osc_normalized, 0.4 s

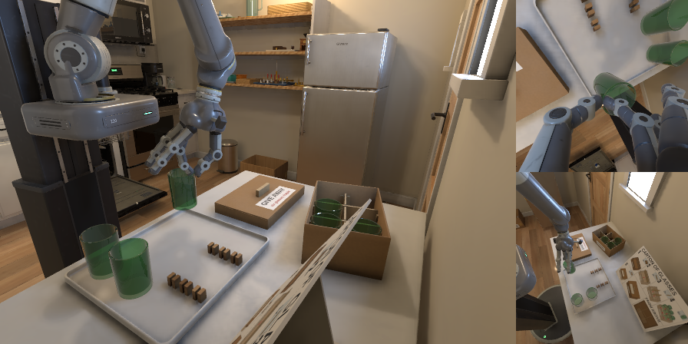R 357 17 167, -17 -20 -97, -62 -74 26, 0, tips 0 -10 175, 30 105 172, 0 9 177, -30 103 173. Base. Camera 729 -565 421, -30 88 -36, 94 33 1

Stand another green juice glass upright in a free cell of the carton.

[0.164, 0.039, 0.368, -0.003, 0.013, 0.166, 1.00, 0.000, 0.000, 0.000, 0.000, -0.039, 0.024, 0.000, 0.000, 0.000, 0.000, -0.034, 0.007, 0.000, 0.000, 0.000]
